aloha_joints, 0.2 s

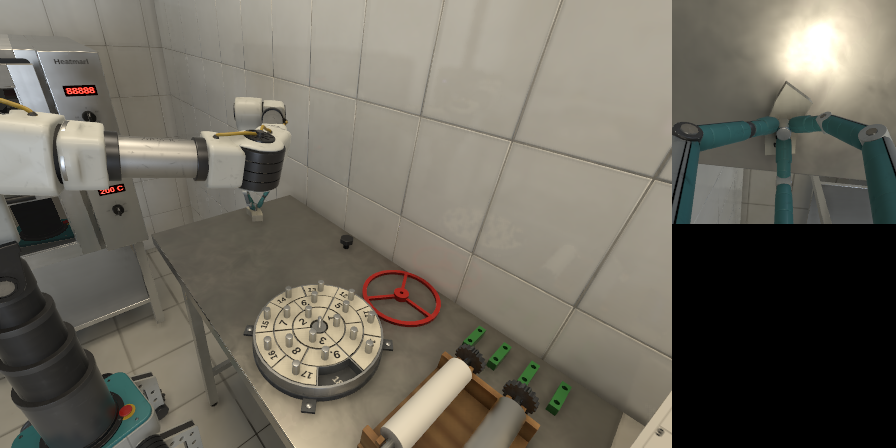R joints 81 27 -80 76 -101 93 82, 600 -69 43, 0 0 -100, -83 56 0, 9, tips 0 -12 199, 10 6 199, -9 5 199. Torso joints 368. Base. Camera 6 -819 543, 70 50 -51, 61 -79 7
[1.410, 0.475, -1.389, 1.321, -1.765, 1.621, 1.425, 0.05, 0.000, -0.012, 0.199, 0.010, 0.006, 0.199, -0.009, 0.005, 0.199, 0.368, 0.000, 0.000, 0.000]

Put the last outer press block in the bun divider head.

[1.427, 0.476, -1.382, 1.327, -1.754, 1.640, 1.429, 0.00, 0.000, -0.004, 0.197, 0.001, 0.001, 0.196, 0.001, -0.001, 0.195, 0.368, 0.000, 0.000, 0.000]
